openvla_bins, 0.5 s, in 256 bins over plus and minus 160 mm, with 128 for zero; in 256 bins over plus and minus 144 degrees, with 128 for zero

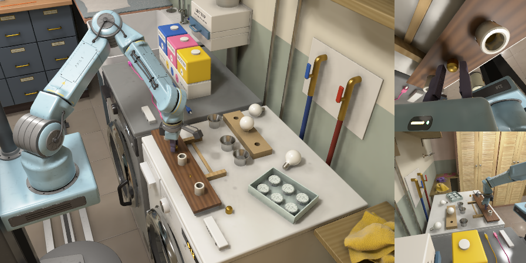R -82 55 1287, -1 80 60, -18 59 -78, 28. Base. Camera 883, 0 -79 -61

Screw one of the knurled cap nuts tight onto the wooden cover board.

138 126 131 128 86 96 101 128 128 128
